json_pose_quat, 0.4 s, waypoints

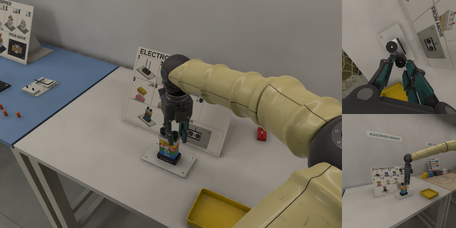R 729 -32 143, 0 0 -100, 75 -66 0, 30. Base. Camera 200 -351 744, 65 41 -64, 54 -84 1
{"arm": {"position": [0.729, -0.032, 0.143], "rotation": [0.000, 0.910, 0.414, 0.002], "gripper": 0.030}, "base": [0.000, 0.000, 0.000]}

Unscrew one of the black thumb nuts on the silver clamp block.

{"arm": {"position": [0.728, -0.030, 0.143], "rotation": [0.000, 0.941, 0.338, 0.002], "gripper": 0.000}, "base": [0.001, 0.000, 0.000]}
